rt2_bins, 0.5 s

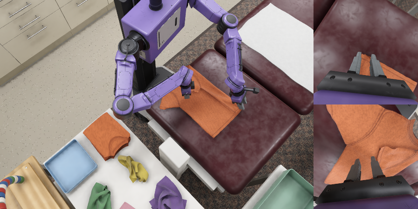R 369 -154 831, 11 9 -99, -64 77 0, 31. L 653 -28 830, 46 8 -88, 17 -99 0, 28. Base. Camera 619 -691 2024, -27 30 -92, 80 60 -4

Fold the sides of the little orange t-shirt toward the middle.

0 127 128 128 128 128 128 170 128 127 128 128 128 128 179 128 128 101
